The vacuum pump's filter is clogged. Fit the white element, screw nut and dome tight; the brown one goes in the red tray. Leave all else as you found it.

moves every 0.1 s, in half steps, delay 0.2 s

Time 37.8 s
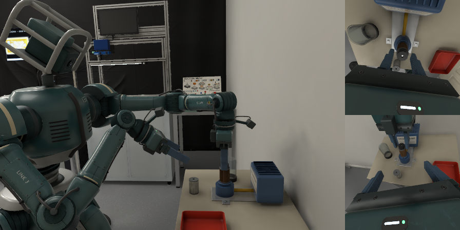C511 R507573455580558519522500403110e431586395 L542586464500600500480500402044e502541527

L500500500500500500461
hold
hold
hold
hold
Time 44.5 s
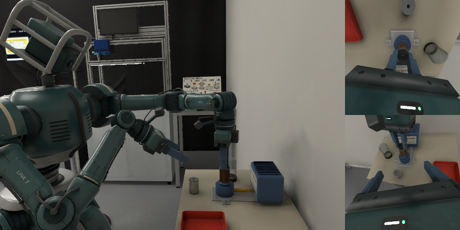C511 R507573455580558518522500403110e431586395 L542586464500600500522500598025e502540527

L501500502502384499500
L501500502502384499500
L501500502502384499500e502496499
L501500502502382499500
L501500502502384499500
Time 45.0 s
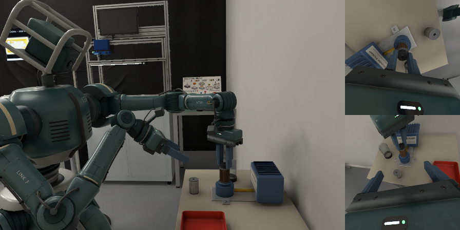C511 R507573455580558519522500403110e431586395 L542586464500600499426500567025e502540527

L501500502502384499500
L501500502502384499500
L501500502502384499500
L501500502502384499500
L501500502500384500500
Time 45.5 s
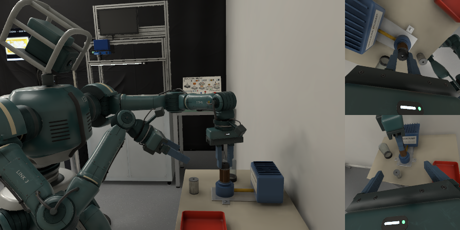C511 R507573455580558519522500403110e431586395 L542586464500600500405500469025e502540527

L501500502500382500500
L501500502500382500500
L500500500502382499500
L500500500502384499500
L500500500500386500500
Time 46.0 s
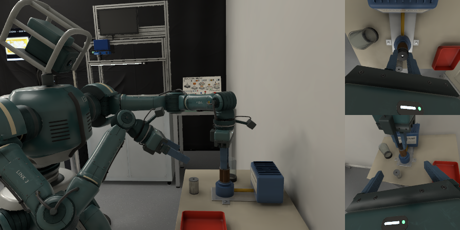C511 R507573455580558519522500403110e431586395 L542586464500600500479500402025e502541527

L500500500502384499500
L501500502502384499500
L500500500500384500500e502494499
L500500500500382500500
L500500500502382499500
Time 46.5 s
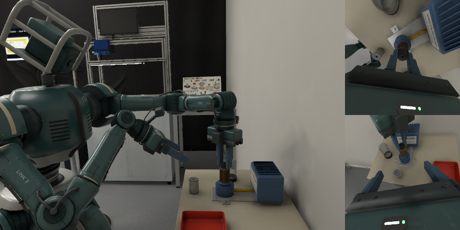C511 R507573455580558518522500403110e431586395 L542586464500600500574500432025e502542527

L500500500502382499500
L500500500500392500500
L500500500500430500500
L500500500500472500500
hold
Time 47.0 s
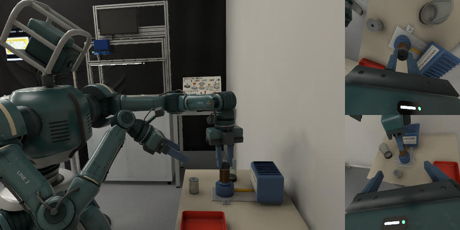C511 R507573455580558519522500403110e431586395 L542586464500600500597500525025e502541527

hold
L500500500500500500511
hold
hold
hold
L500500500500508500500
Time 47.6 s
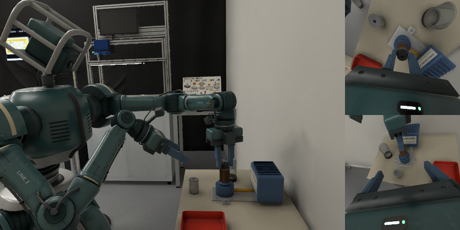C511 R507573455580558519522500403110e431586395 L542586464500600500595500531036e502541527

L500500500500544500500
L500500500500582500500
L500500500500602500500
L500500500501610502500
L500500500501610502500
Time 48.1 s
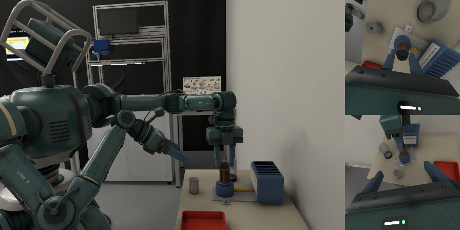C511 R507573455580558519522500403110e431586395 L542586464500600500600500502036e502541527

L500500500500608500500
L500500500498608501500
L500500500500608500500
L502500499500610500500
L500500500500608500500
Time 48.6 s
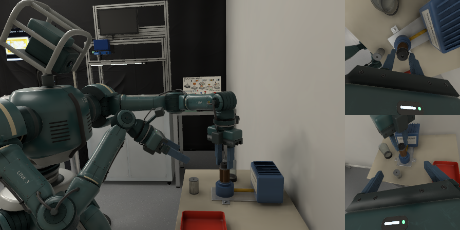C511 R507573455580558518522500403110e431586395 L542586464500600500557500418036e502541527

L500500500500608500500
L500500500500608500500
L500498500500608500500
L500498500498610501500
L501500502499608503500
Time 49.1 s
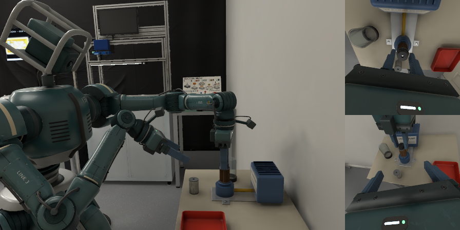C511 R507573455580558518522500403110e431586395 L542586464500600500464500407036e502540527

L501500502501610502500
L500500500500610500500
L499500498500608500500
L500500500500608500500
L500500500500608500500
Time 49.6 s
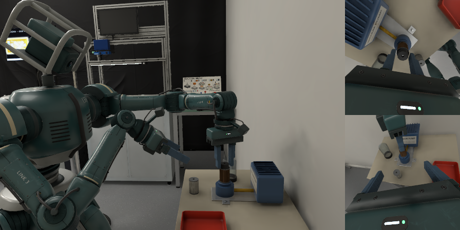C511 R507573455580558519522500403110e431586395 L542586464500600500402500479036e502540527

L500500500500608500500
L500500500501608502500
L500500500501608502500
L500500500498610501500
L500500500498610501500
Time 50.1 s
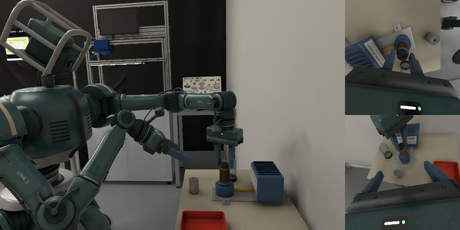C511 R507573455580558519522500403110e431586395 L542586464500600500434500575036e502539527

L500502500500608500500
L500502500500608500500
L500500500500608500500
L500500500500608500500
L500500500500602500500
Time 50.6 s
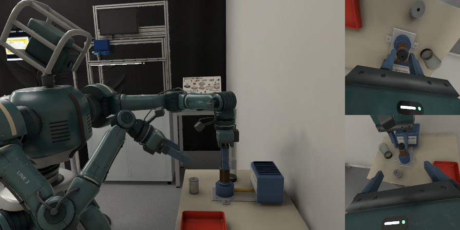C511 R507573455580558519522500403110e431586395 L542586464500600500517500599036e502539527

L500500500500566500500
hold
hold
hold
L500500500500500500464
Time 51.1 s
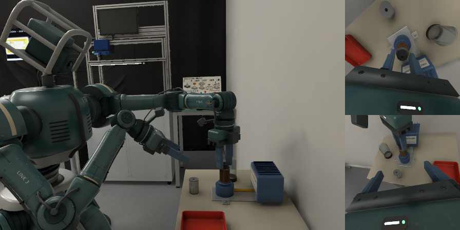C511 R507573455580558518522500403110e431586395 L542586464500600500575500566036e502539528

hold
hold
hold
L500500500500474500500
L500500500500430500500
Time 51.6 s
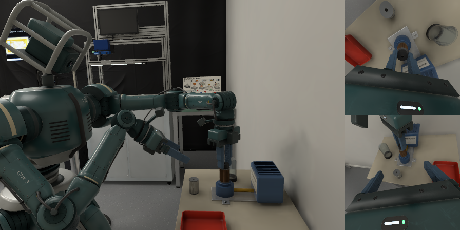C511 R507573455580558518522500403110e431586395 L542586464500600500575500566027e502539528

L500500500500396500500
L500500500500386500500
L501500502500384500500
L501500502500384500500
L501500502500382500500
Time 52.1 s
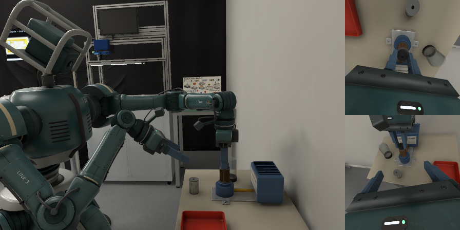C511 R507573455580558518522500403110e431586395 L542586464500600500512500599027e502539527

L501500502502382499500
L501500502502384499500
L501500502500384500500
L501500502500384500500
L501500502502384499500
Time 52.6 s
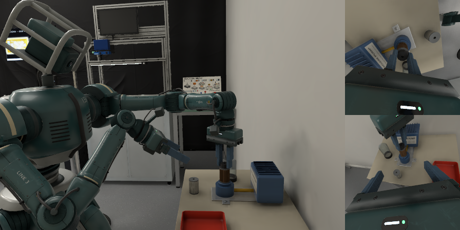C511 R507573455580558519522500403110e431586395 L542586464500600500420500560027e502540527

L501500502502384499500
L501500502500382500500e501496502
L501500502500384500500
L501500502502382499500
L501500502502382499500
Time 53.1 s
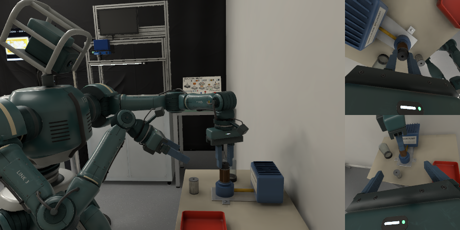C511 R507573455580558519522500403110e431586395 L542586464500600500408500461027e502540527

L501500502502384499500
L501500502502382499500
L501500502502382499500
L500500500502382499500
L500500500502386499500
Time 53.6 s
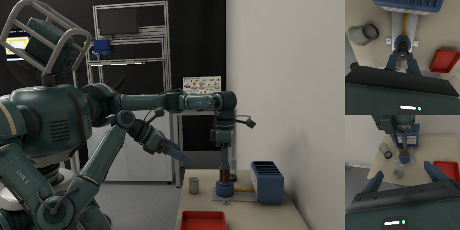C511 R507573455580558519522500403110e431586395 L542586464500600500489500401027e502540527

L500500500502384499500
L500500500502382499500
L500500500502384499500
L500500500500384500500
L500500500500382500500
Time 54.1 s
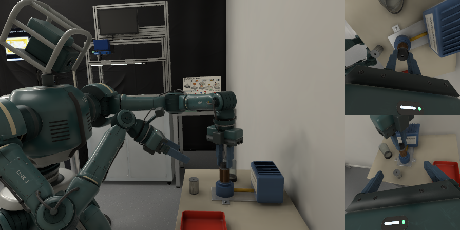C511 R507573455580558518522500403110e431586395 L542586464500600500580500440027e502541527

L500500500500384500500
L500500500500410500500
L500500500500454500500
hold
hold
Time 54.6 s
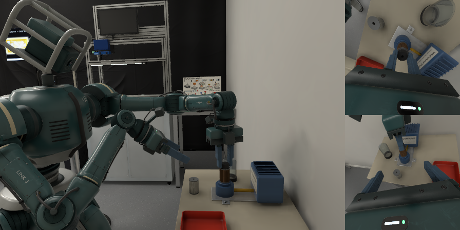C511 R507573455580558518522500403110e431586395 L542586464500600500596500528027e502542527

hold
L500500500500500500510
L500500500500500500509
hold
hold
L500500500500524500500
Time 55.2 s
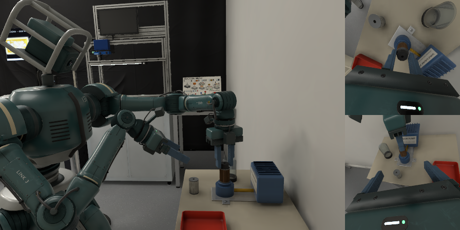C511 R507573455580558519522500403110e431586395 L542586464500600500595500530036e502542527

L500500500500566500500
L500500500500596500500
L500498500500606500500
L502498499500608500500
L502500499500608500500
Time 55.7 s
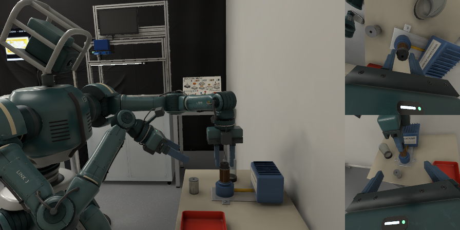C511 R507573455580558519522500403110e431586395 L542586464500600500600500491036e502542527

L500502500500608500500
L500500500500608500500
L500500500500608500500
L500500500500610500500
L500500500500610500500
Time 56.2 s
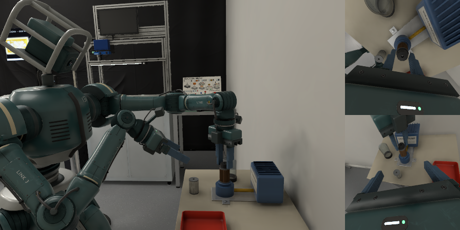C511 R507573455580558518522500403110e431586395 L542586464500600500549500413036e502541527

L500500500500610500500
L500500500501608502500
L500500500501608502500
L500500500500608500500
L500500500498608501500
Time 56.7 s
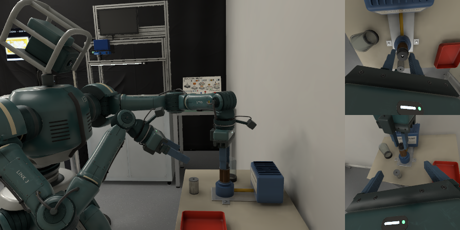C511 R507573455580558518522500403110e431586395 L542586464500600500454500411036e502540527

L501500502500608500500
L500500500500608500500
L500500500500610500500
L500500500500610500500
L500500500500608500500
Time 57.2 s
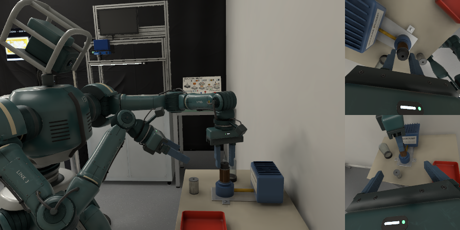C511 R507573455580558519522500403110e431586395 L542586464500600500401500487036e502540527

L500500500501608502500
L500500500501608502500
L500500500499608503500
L500500500498608501500
L500500500500608500500
